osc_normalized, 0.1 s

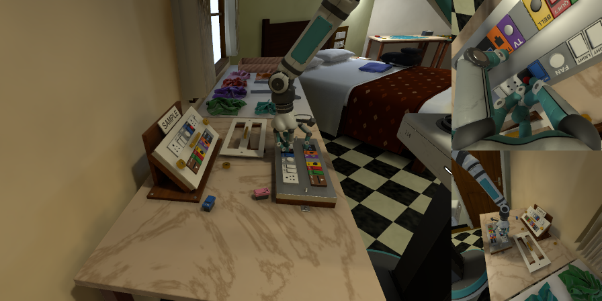R 455 -199 849, -18 0 -98, 98 -1 -18, 41, tips 0 -59 147, -20 7 90, 10 7 144, -13 7 144, 14 4 117. Base. Camera 541 583 1294, 17 -85 -51, -99 -17 -5

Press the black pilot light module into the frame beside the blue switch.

[0.001, 0.002, -0.007, 0.000, 0.000, 0.000, 0.38, 0.000, 0.000, 0.000, 0.000, 0.000, 0.000, 0.000, 0.000, 0.000, 0.000, 0.000, 0.000, 0.000, 0.000, 0.000, 0.000, 0.000, 0.000]
